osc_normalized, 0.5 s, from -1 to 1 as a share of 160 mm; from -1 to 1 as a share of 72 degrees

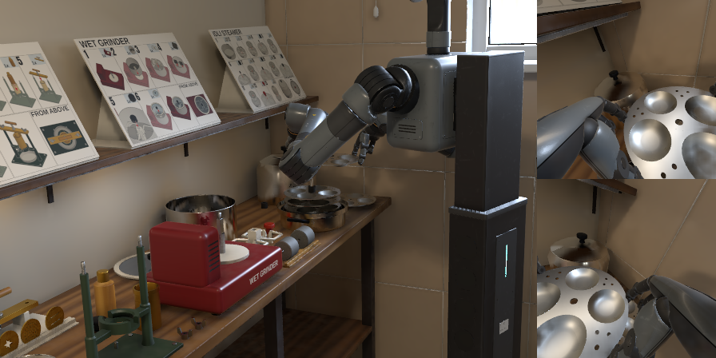R 480 -167 985, 20 27 -94, 74 -68 -3, 43, tips 14 3 124, 27 90 125, 6 35 76, -13 40 67. L 574 -13 983, -14 -30 -94, -94 33 3, 43, tips 14 -3 123, 27 -90 125, 6 -35 76, -13 -40 66. Base. Camera -1095 1672 1473, 72 -65 -22, -68 -74 -4

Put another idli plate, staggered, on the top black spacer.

[-0.188, 0.691, 0.063, 0.001, 0.009, 0.023, 0.13, 0.000, 0.000, 0.000, 0.000, 0.000, 0.000, 0.000, 0.000, 0.000, 0.000, 0.000, 0.000, -0.207, 0.708, 0.059, -0.002, 0.000, 0.021, 0.13, 0.000, 0.000, 0.000, 0.000, 0.000, 0.000, 0.000, 0.000, 0.000, 0.000, 0.000, 0.000, 0.000, 0.000, 0.000]
